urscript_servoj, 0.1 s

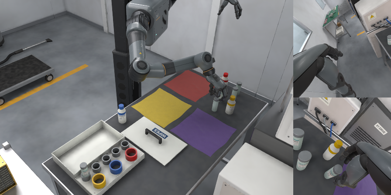R joints 29 64 -49 120 26 -78 81, 563 -242 105, 0 0 -100, 94 -34 0, 48, tips 17 15 124, 26 79 125, 6 78 124, -13 40 67. L joints 57 114 -38 142 89 -63 57, 478 267 359, -1 -1 -100, -100 0 1, 96, tips 17 13 122, 29 -106 123, 6 -107 125, -18 -107 121. Torso joints 690. Base. Camera 701 -1469 1039, -32 71 -63, 91 41 0
servoj([0.5123, 1.1155, -0.8510, 2.0920, 0.4523, -1.3533, 1.4204]) # right
rq_move(128) # right
set_thumb([0.017, 0.015, 0.124]) # right
set_index([0.026, 0.079, 0.125]) # right
set_middle([0.006, 0.078, 0.124]) # right
set_ring([-0.013, 0.040, 0.067]) # right
servoj([0.9911, 1.9852, -0.6664, 2.4703, 1.5487, -1.0959, 0.9911]) # left
rq_move(0) # left
set_thumb([0.017, 0.013, 0.122]) # left
set_index([0.029, -0.106, 0.123]) # left
set_middle([0.006, -0.107, 0.125]) # left
set_ring([-0.018, -0.107, 0.121]) # left
set_torso([0.690])
set_base([0.000, 0.000, 0.0000])

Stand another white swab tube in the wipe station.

servoj([0.5086, 1.1098, -0.8760, 2.0742, 0.4290, -1.3296, 1.4340]) # right
servoj([0.9930, 1.9846, -0.6647, 2.4689, 1.5517, -1.0984, 0.9897]) # left
set_base([0.000, 0.000, 0.0001])
